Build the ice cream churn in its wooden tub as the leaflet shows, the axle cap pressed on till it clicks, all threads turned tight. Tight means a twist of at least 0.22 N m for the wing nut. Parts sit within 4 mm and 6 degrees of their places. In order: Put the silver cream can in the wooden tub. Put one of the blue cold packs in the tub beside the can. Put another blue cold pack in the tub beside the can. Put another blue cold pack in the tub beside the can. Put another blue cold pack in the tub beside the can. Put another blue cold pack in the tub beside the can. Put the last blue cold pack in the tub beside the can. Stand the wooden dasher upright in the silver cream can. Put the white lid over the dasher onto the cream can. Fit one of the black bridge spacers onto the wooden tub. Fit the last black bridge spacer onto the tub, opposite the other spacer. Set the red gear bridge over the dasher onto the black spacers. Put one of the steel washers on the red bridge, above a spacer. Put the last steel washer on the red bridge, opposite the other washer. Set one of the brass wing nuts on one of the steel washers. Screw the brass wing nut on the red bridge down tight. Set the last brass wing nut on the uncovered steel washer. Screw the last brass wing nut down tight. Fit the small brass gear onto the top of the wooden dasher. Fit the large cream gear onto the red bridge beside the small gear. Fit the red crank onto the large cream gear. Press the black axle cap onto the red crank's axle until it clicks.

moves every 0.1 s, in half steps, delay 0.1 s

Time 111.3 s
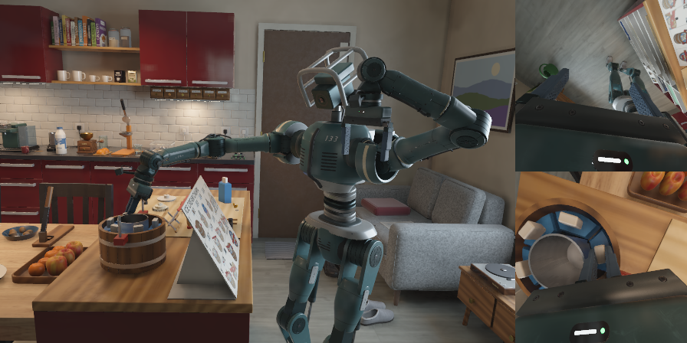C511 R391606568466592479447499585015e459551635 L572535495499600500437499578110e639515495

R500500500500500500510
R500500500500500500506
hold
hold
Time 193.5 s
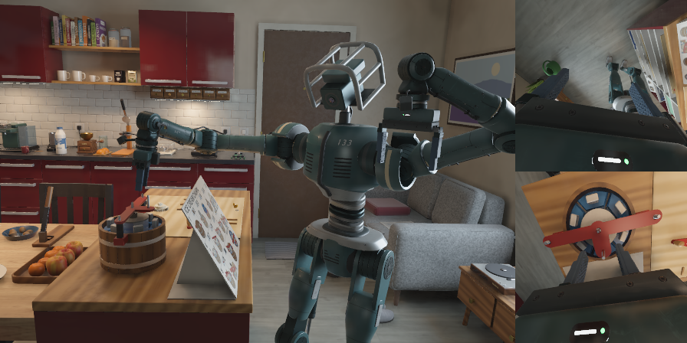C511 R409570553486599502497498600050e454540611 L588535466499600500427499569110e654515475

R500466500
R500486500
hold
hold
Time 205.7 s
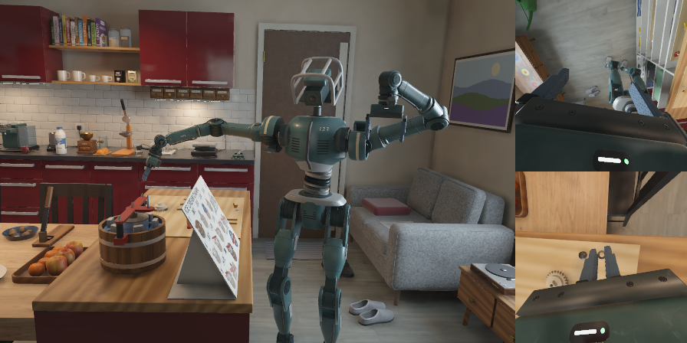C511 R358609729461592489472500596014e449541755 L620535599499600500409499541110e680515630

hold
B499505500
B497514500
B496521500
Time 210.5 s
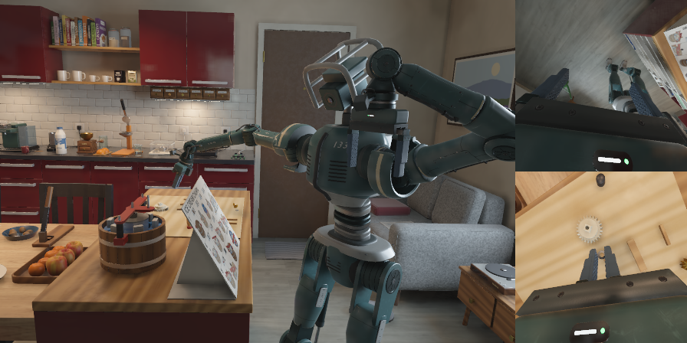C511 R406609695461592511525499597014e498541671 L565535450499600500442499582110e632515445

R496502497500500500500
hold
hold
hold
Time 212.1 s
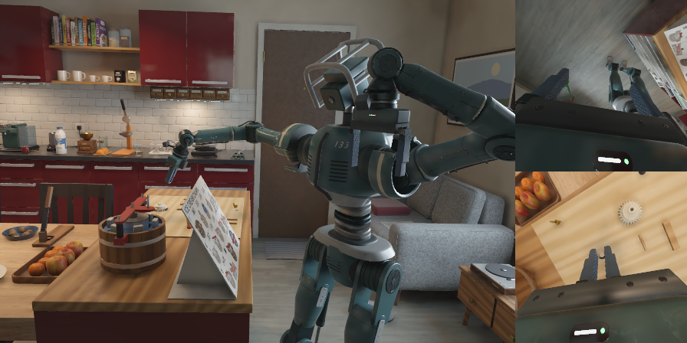C511 R406594657461592511525499597014e500539672 L565535450499600500442499582110e632515445

R498486393
R497484391
R498484393
R500484392498498501500
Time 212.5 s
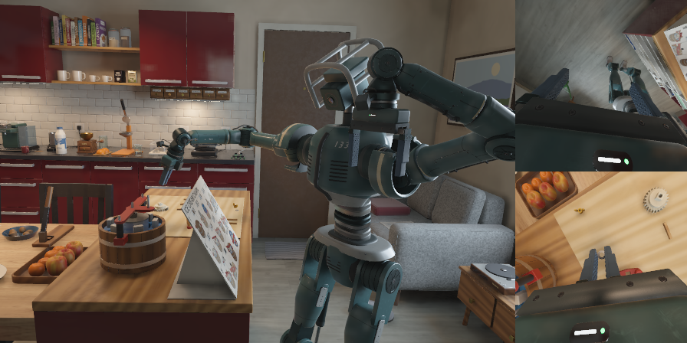C511 R405590631461592511525499597014e490545665 L565535450499600500442499582110e632515445

R500484392
R498484393e449526447
R497484391e446520437
R497482391
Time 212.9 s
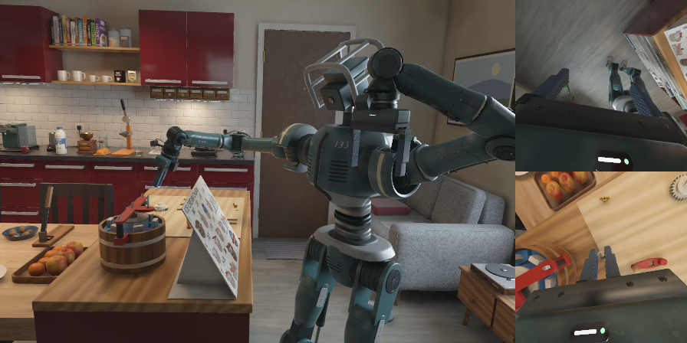C511 R405586608461591510524500597014e479551654 L565535450499600500442499582110e632515445

R500484392
R499484394
R498484393500498500500
R498484393
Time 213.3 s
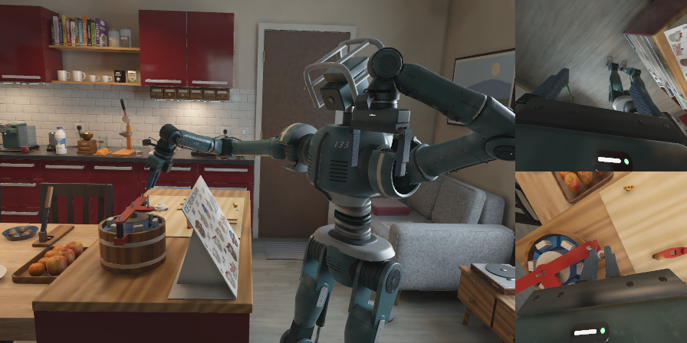C511 R404583587461591510524500597014e471553641 L565535450499600500442499582110e632515445

R500484392
R501484394
R499484394
R498484393
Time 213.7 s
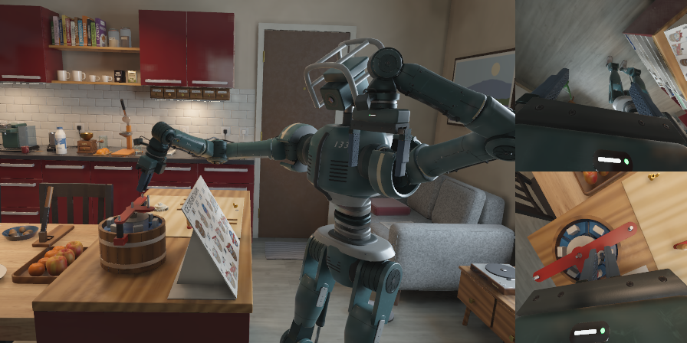C511 R404579561461592510523500597014e463553616 L565535450499600500442499582110e632515445

R498484393
R498484393
R499490394
R500496396499498503500
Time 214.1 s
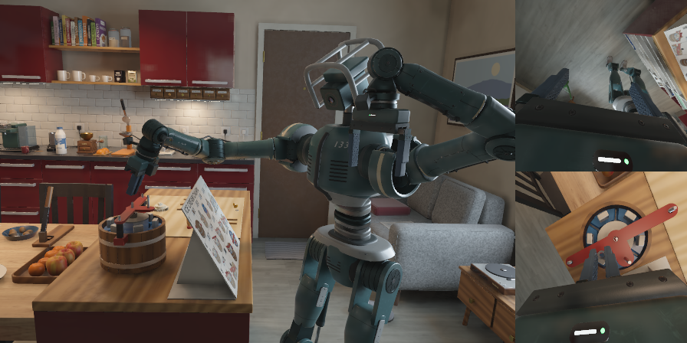C511 R404576540461592510524500597014e462550598 L565535450499600500442499582110e632515445

R499510408
R499522428
R500528458
R499524483
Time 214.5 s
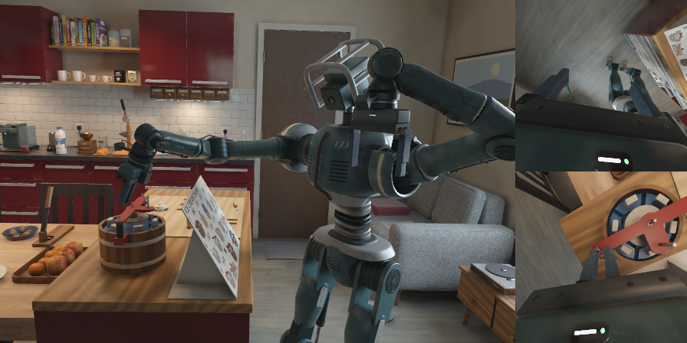C511 R404579522461591509523500597014e467546578 L565535450499600500442499582110e632515445

R498516496
hold
hold
hold
hold
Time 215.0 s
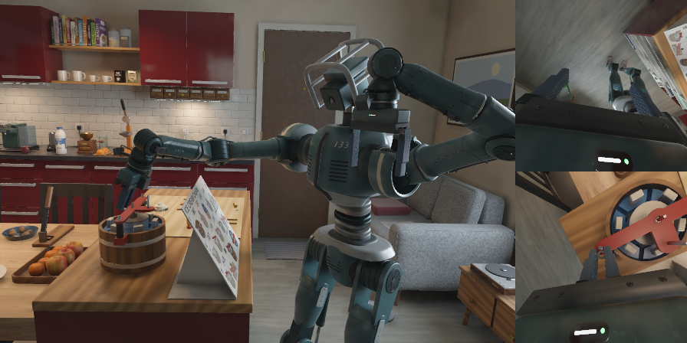C511 R404582521460591509523500597014e467547576 L565535450499600500442499582110e632515445

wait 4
R498498501
hold
hold
hold
R489512501502500499500
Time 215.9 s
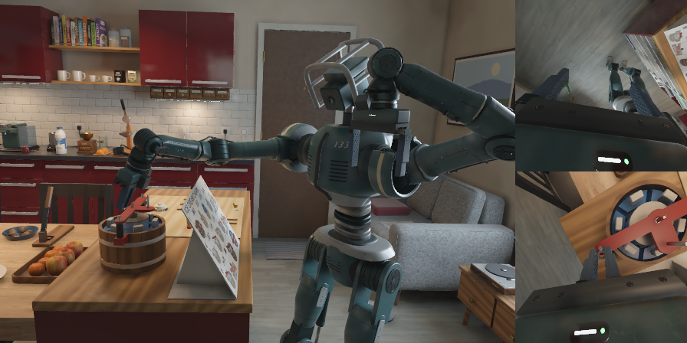C511 R403582521460591509523500597014e467547576 L565535450499600500442499582110e632515445

R480524500504500498500
R484524499
R493518499
R498516501500500500500
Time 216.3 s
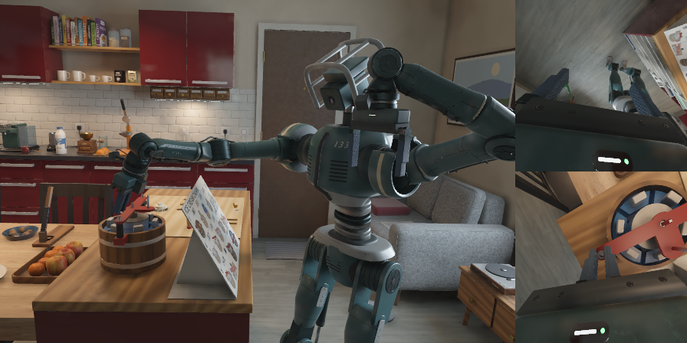C511 R401585521461592510523499597014e469547572 L565535450499600500442499582110e632515445

R498514501
R500512500
R500514500
R500512500
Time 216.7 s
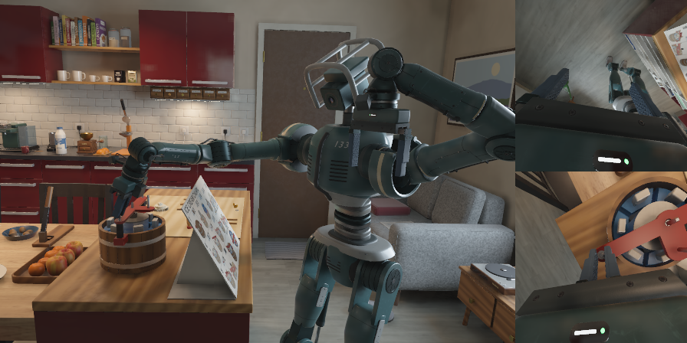C511 R401589521461592510523498597014e469549572 L565535450499600500442499582110e632515445

R500510500
hold
hold
hold
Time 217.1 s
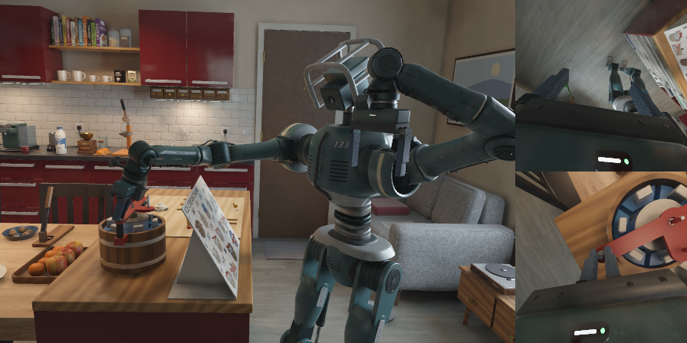C511 R400590521461592510523499597014e469549572 L565535450499600500442499582110e632515445

R500500500500500500510
hold
hold
hold
hold
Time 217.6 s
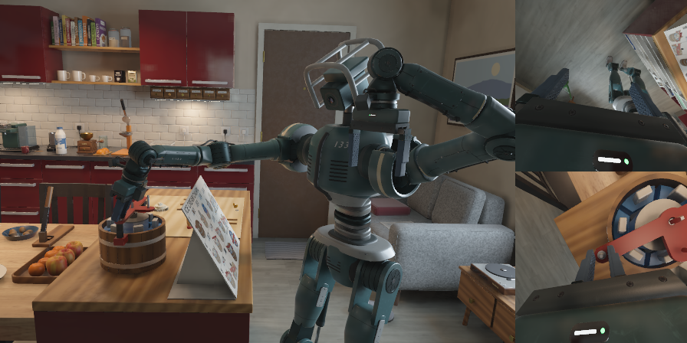C511 R400590521461592510523499597024e469549572 L565535450499600500442499582110e632515445

hold
R500476500
R503450505
R512432525499502498500
R521430550496506497500
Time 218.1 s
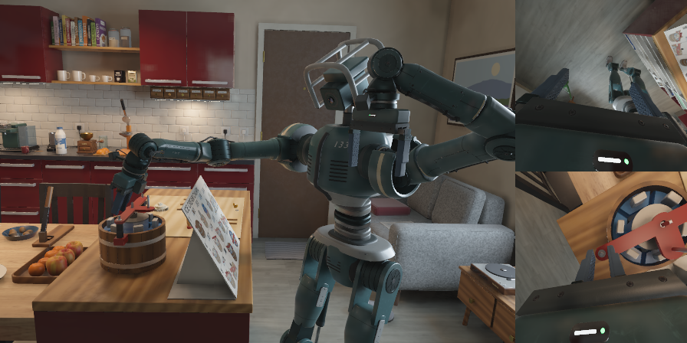C511 R401583522461592510523499597024e469547573 L565535450499600500442499582110e632515445

R533444575494510496500
R541468591493512494510
R544488599494512492500
R545498600494512492500e490508615
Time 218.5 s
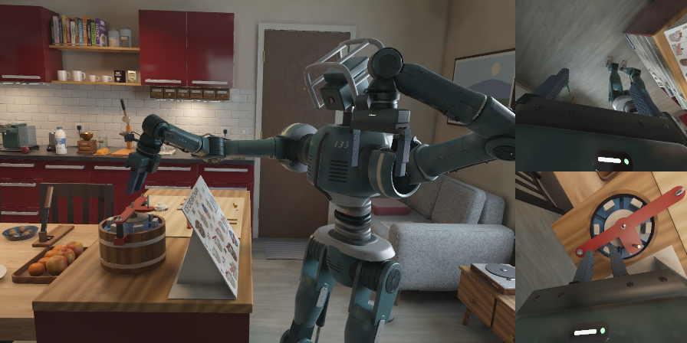C511 R408573538464593509530502595033e463547592 L565535450499600500442499582110e632515445

R546508602494514492500e499504615
R548514601494514492500e509512608
R547518600495512494500e518512609
R547520600495512494500
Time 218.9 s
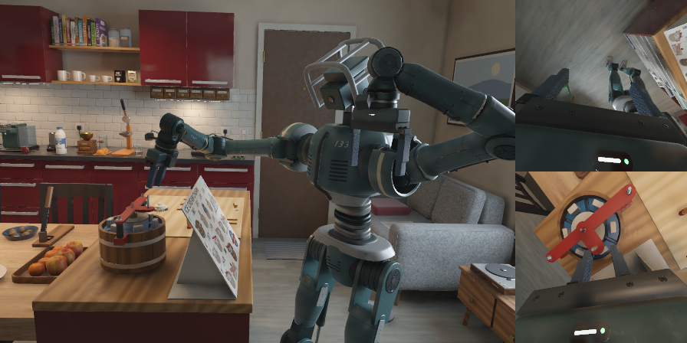C511 R420575563469595507540506592034e464550623 L565535450499600500442499582110e632515445

R547522600496514491500
R544524599496514491500
R544526599495512494500
R546526598495512494500
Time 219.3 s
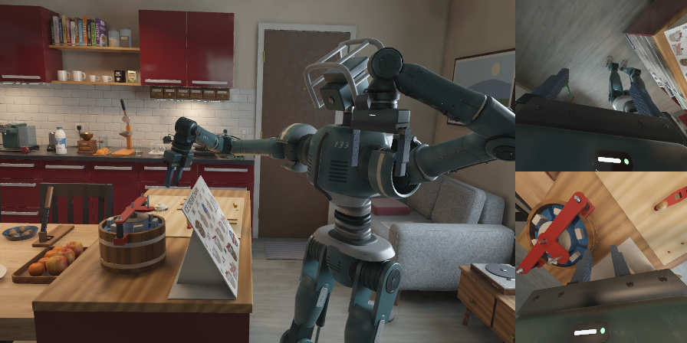C511 R428579582474596507548507588034e470551640 L565535450499600500442499582110e632515445

R546524598496514491500
R544524599497514493500
R544524599495512494500
R546524598495512494500
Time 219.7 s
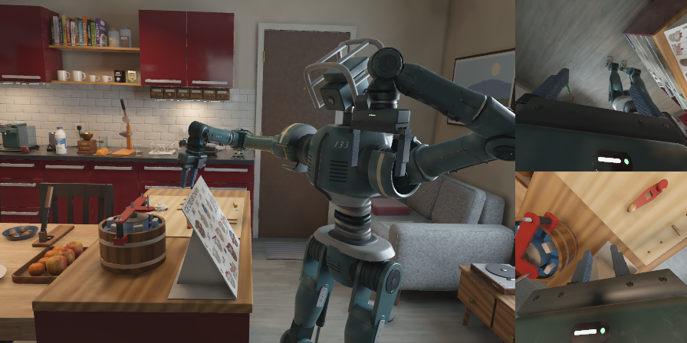C511 R438585603478597506556508582034e485547661 L565535450499600500442499582110e632515445

R544524599497512493500
R543524597497512493500e597456552
R543524597497512493500
R544524599497514495500
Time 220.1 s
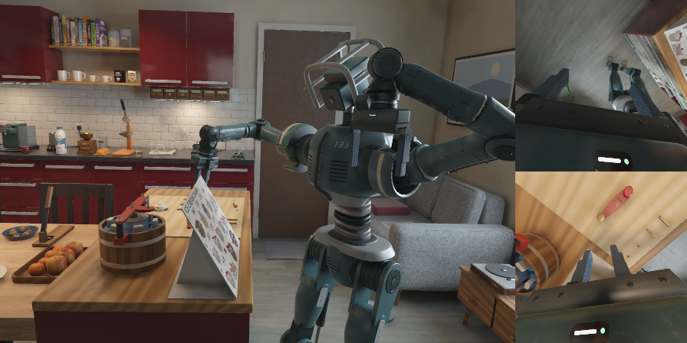C511 R448590624484599504564507577034e506536675 L565535450499600500442499582110e632515445

R544526599497514495500
R545526596497512493500
R543526597497512493500e578482510
R544528599497512495500e571490506
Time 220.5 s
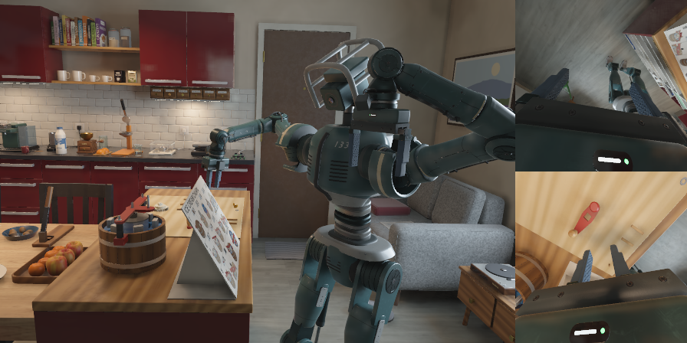C511 R458596645489599503571506570034e526528680 L565535450499600500442499582110e632515445

R543530597499512494500e563492503
R542532595499512494500e551496500
R542536595499514494500e544498499
R541540593499514494500e535502499
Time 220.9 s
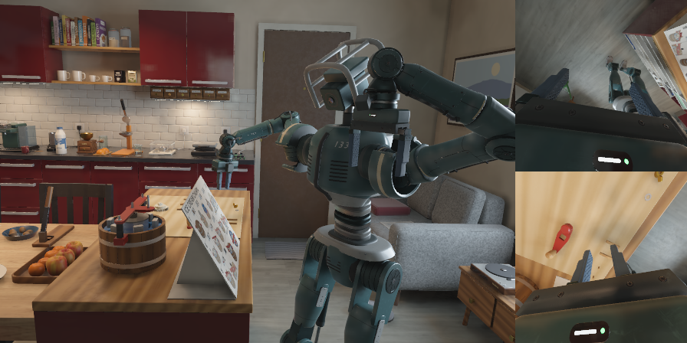C511 R468603666493600501578504563034e540526681 L565535450499600500442499582110e632515445

R543546592499512494500e527508501
R542550589499510494500e521512501
R536560582500510496500e508518503
R533568575500510496500e498526505
